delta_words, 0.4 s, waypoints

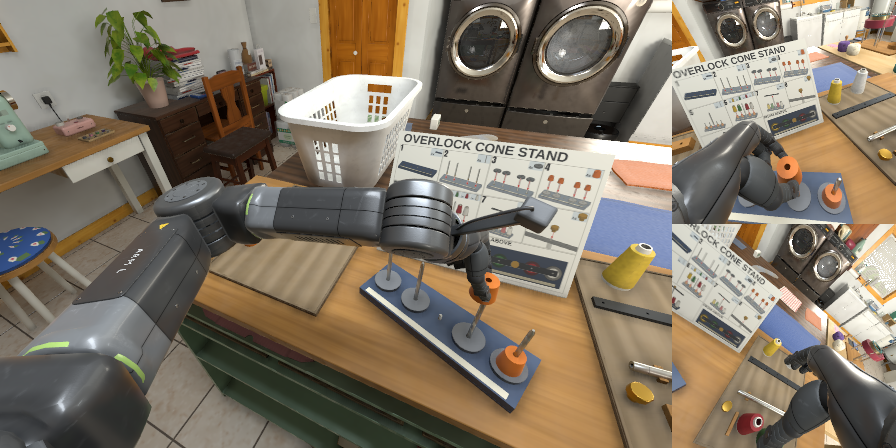R 468 225 168, 0 100 0, 43 0 90, 96, tips 15 -12 123, 21 106 124, 4 106 125, -13 107 122, -28 104 102. L 214 358 288, 42 89 -20, -42 0 -91, 17, tips 15 -24 124, 15 -68 125, 7 -45 63, -10 -42 56, -22 -42 51. Base. Head 25 35. Camera 1339, -3 63 77, 100 4 0

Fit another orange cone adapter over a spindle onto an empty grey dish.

R left 1 tipaway 0 L right 8 down 4 near 4 tipaway 0 close 15t501489498i501510498m500500500r500500500l500500500 B500499500
